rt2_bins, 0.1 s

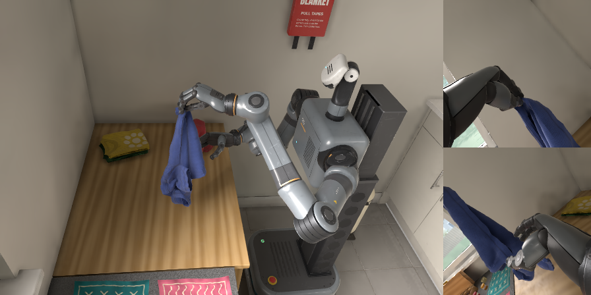R 521 17 311, 54 82 -15, 84 -55 2, 49, tips 17 14 123, 27 79 124, 6 80 125, -16 80 121. L 597 90 567, 69 -25 -68, -64 23 -74, 0, tips 15 -40 124, 24 -53 125, 6 -53 125, -13 -47 121. Base. Camera 641 967 1156, -14 -75 -65, -99 12 8

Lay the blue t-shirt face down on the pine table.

0 130 130 128 128 128 128 124 128 128 128 128 128 128 128 128 128 128 128 128 128 128 128 128 128 128 255 128 128 128 128 128 128 128 128 128 128 128 128 128 128 128
